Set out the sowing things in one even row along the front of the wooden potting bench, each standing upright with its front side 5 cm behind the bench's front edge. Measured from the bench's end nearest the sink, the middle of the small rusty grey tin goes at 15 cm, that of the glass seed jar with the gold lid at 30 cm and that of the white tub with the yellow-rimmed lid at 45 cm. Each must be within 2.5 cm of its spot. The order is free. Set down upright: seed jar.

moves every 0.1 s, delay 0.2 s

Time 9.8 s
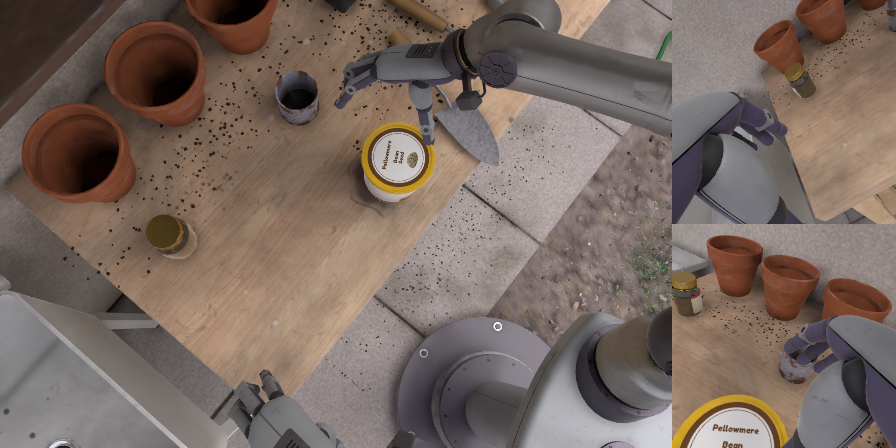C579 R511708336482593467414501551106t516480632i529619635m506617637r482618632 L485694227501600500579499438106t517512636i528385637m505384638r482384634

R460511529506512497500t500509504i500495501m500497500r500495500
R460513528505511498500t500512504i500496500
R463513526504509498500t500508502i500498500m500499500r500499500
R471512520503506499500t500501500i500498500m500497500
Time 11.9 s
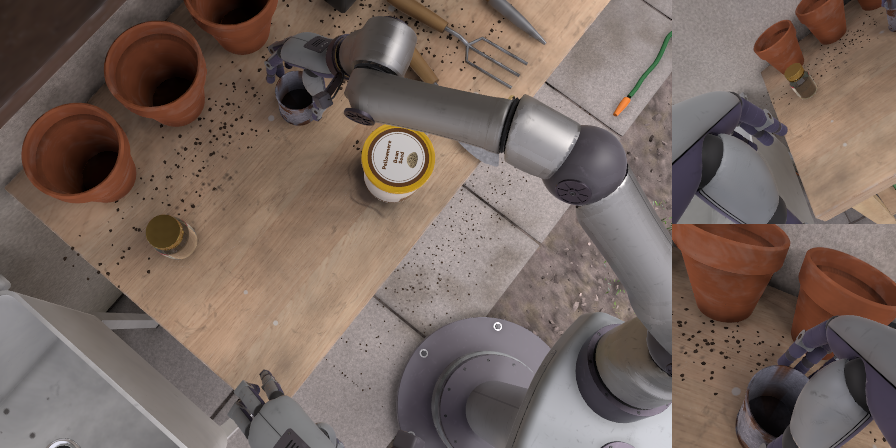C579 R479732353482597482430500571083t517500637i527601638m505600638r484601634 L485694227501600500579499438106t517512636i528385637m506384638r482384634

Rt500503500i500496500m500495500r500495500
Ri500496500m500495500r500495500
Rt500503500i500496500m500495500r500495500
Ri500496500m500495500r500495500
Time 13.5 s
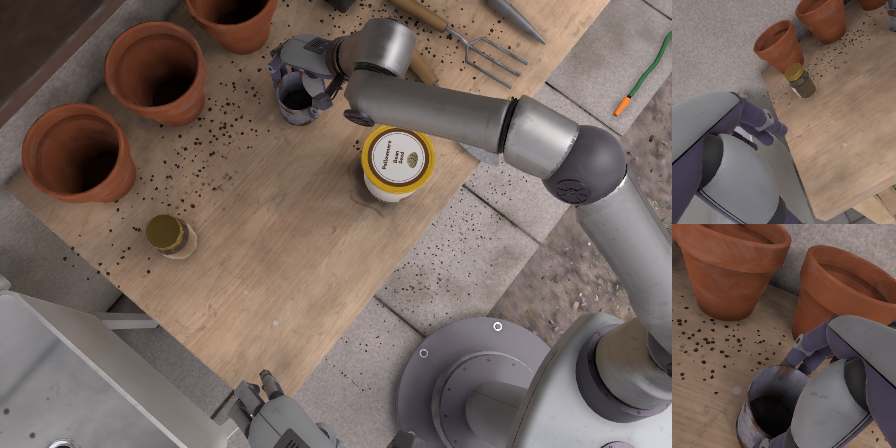C579 R479732353482597482430500571063t516507637i526585638m506587638r485582634 L485694227501600500579499438106t517512636i528385637m506384638r482384634

R499484475500496500500
R498483463500493500500m500495499
R498485455500490500500
R499490450500487499500
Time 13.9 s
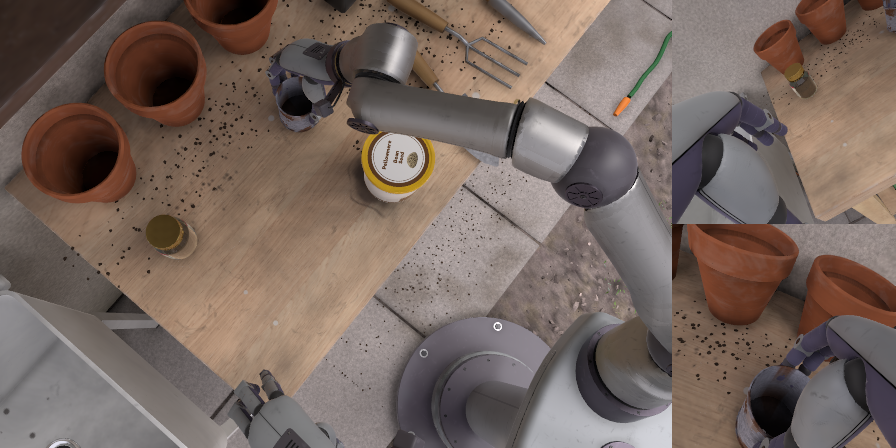C579 R479727345482597481427500568063t516507637i526585638m505587638r486580634 L485694227501600500579499438106t517512636i528385637m505384638r482384634

R498493447500485500500
R498497446499484500500
R498499447499483500500
R498499447499483500500
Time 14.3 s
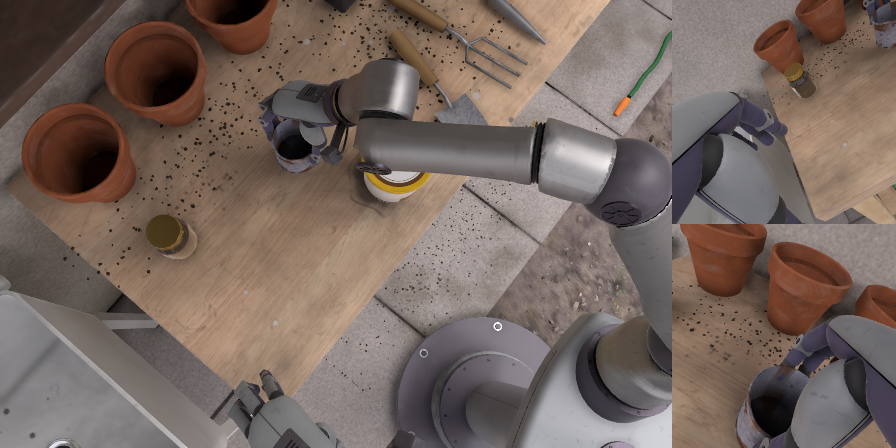C579 R479723323486597479415499552063t516506637i525585638m505586638r486580634 L485694227501600499579499438106t517512636i528385637m505384638r482384634

R498500446499482500500
R497501448499482500500
R498500447500483500500
R498500447500483499500
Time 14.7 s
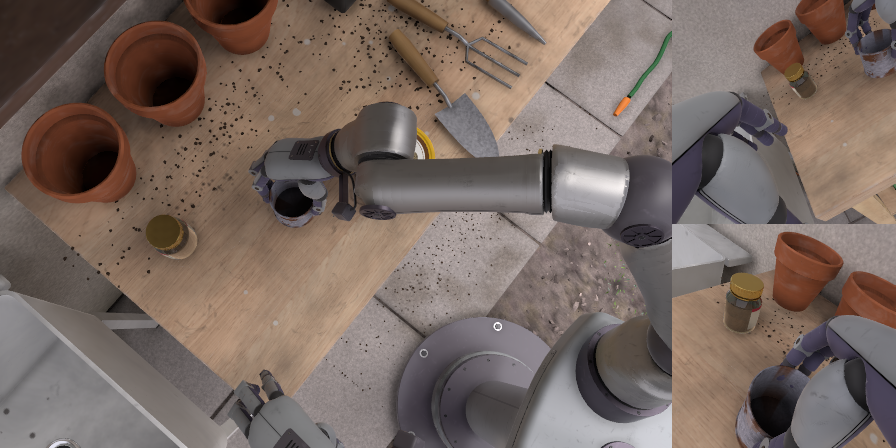C579 R478723302492597476405500531063t516506637i526585638m505586638r486580634 L485694227501600499579499438106t517512636i528385637m506384638r482384634

R497501446499484499500
R497503447499485500500t502514500
R498506451499487500500
R498510457499490500500
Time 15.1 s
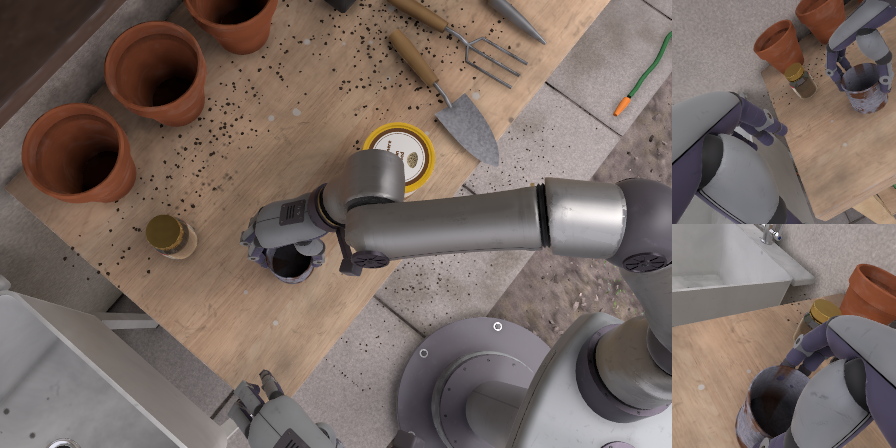C579 R478723278499597475400500506063t516506637i525585638m505586638r486580634 L485694227501600499579499438106t517512636i528385637m506384638r482384634

R499515468499494500500
R500517482500497500500
R500516493500498500500
R500512498
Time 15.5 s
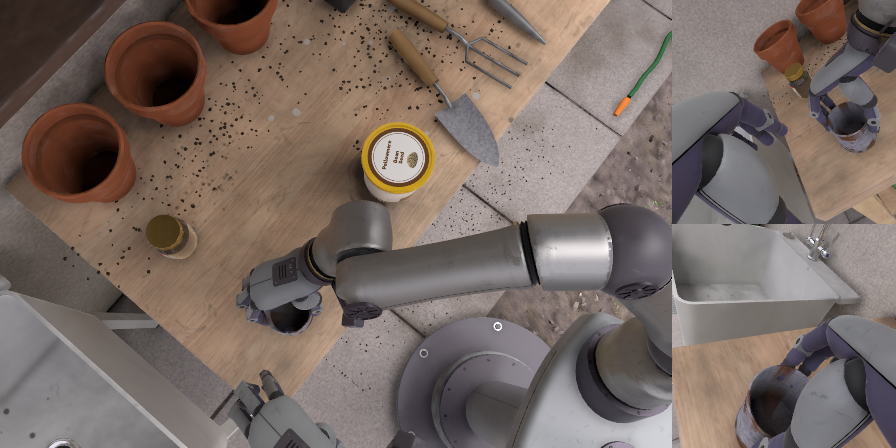C579 R477728259503597474400500490063t517506637i526585638m505586638r486580634 L485694227501600499579499438106t517512636i528385637m506384638r482384634

R500507500
hold
hold
Rt500508500i500495499m500497499
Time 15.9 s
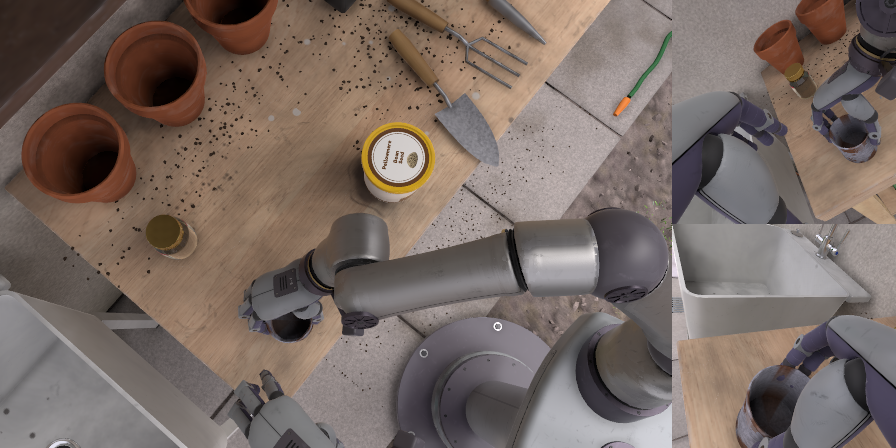C579 R477733257503597474401500488063t517506637i526585638m505586638r486580634 L485694227501600500579499438106t517512636i528385637m505384638r482384634

R500501500t500501500i500499500m500499500
Rt500499500i500501500m500501500r500501500
Rt500499500i500502500m500502500r500502500
Rt500499500i500502500m500503500r500503500
Rt500498500i500503500m500503500r500503500
Rt500493500i501510500m500510500r499510500
Rt500488500i502518500m500516500r498520500
R500494502t500489499i502517500m500516500r498522500
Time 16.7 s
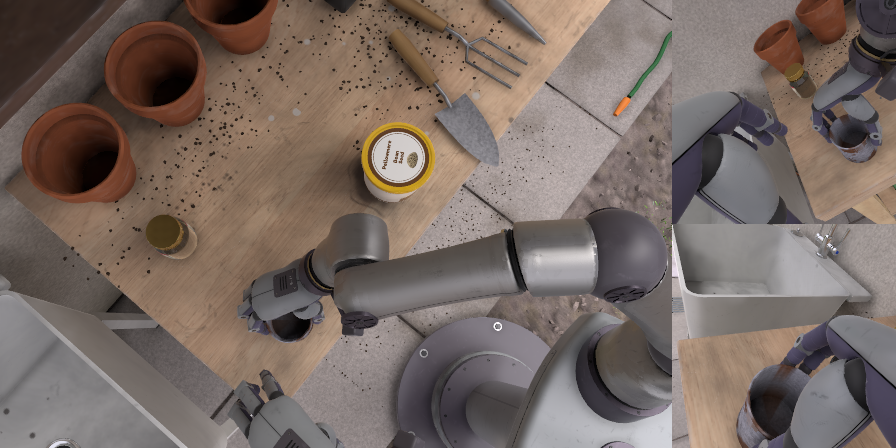C579 R477733257503597474401500488070t517503637i526588638m505590638r485583634 L485694227501600500579499438106t517512636i528385637m506384638r482384634

R500486504t500495500r499516500
R498476507t500501500
R496468510500501500500i500499500m500499500r500500499
R491469514500504501500t500505500i500497500m500497500r500497500
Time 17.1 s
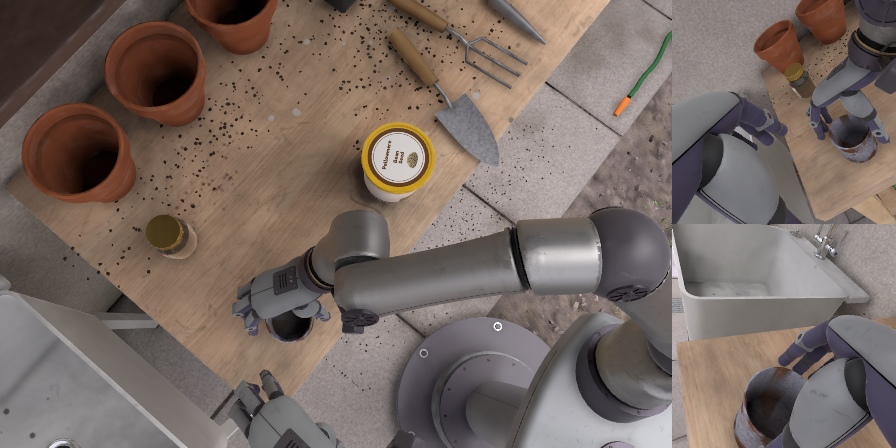C579 R477729259503597474401500488099t517491637i528607638m506607638r483607634 L485694227501600500579499438106t517512636i528385637m506384638r482384634

R484474518501508503500t500504500r500497500
R478480522501511505500t500504500
R473484525501514506500i500499500m500499500
R471490525502515506500t499499500i500501500
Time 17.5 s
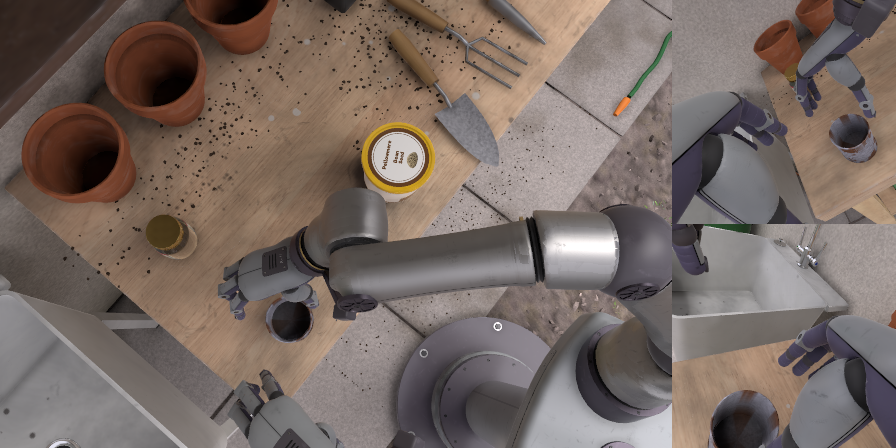C579 R471716266498597475400497497091t517497637i527604638m505605638r483605634 L485694227501600500579499438106t517512636i528385637m505384638r482384634

R471493523502515507500t500501500i500499500
R471494522502516507500t500507501i500496501m500498500
R472496521502516507500t500513501i500493501m500496500
R470496522502516508500t500498500i500501500m500501500
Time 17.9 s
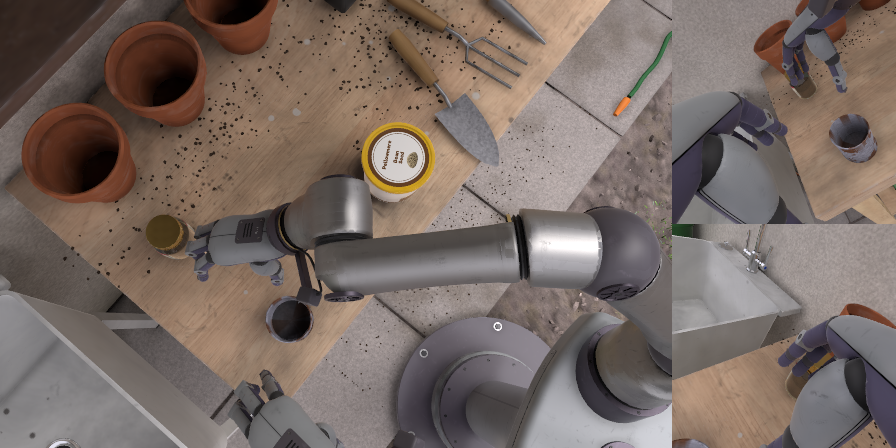C579 R460712275485597478402489517090t517498637i527604638m506604638r483605634 L485694227501600500579499438106t517512636i528385637m506384638r482384634

R469497523502515507500t500494499m500502500
R467498524502514507500t500493499
R465499524502513506500
R469502520502510504500
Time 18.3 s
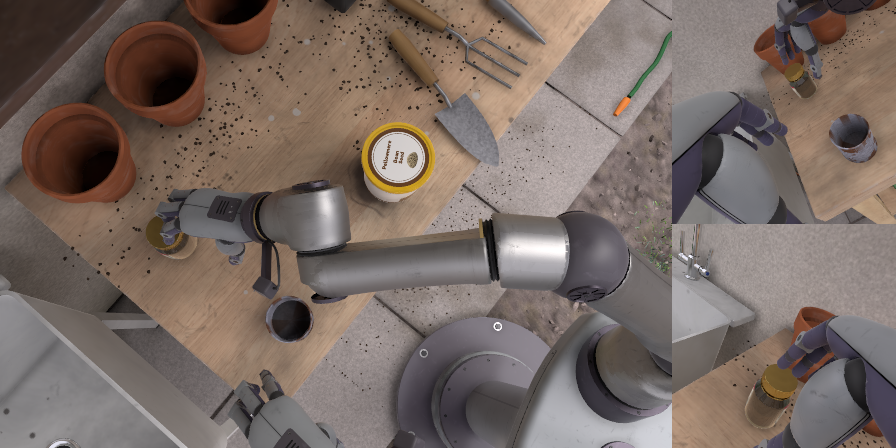C579 R447710285472595486410479539086t517501638i527602639m506604638r483605634 L485694227501600500579499438106t517512636i528385637m505384638r482384634

R478505513501505503500
R487505508
R494503503
hold
